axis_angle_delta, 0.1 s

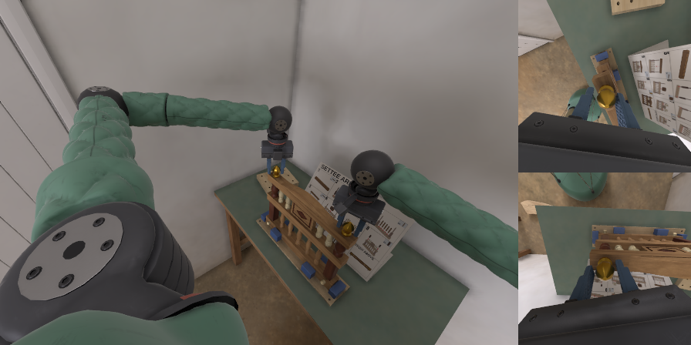R 567 188 336, 0 0 -100, -14 99 0, 39. L 606 518 334, 0 0 -100, 75 -66 0, 39. Base. Camera 121 72 838, 53 59 -62, 74 -67 0

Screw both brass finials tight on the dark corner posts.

right position: 0.0 0.0 0.0; rotation: 0.01 0.02 1.00 28.0
left position: 0.0 0.0 0.0; rotation: 0.00 0.00 1.00 26.5
base: 0.0 0.0 0.0
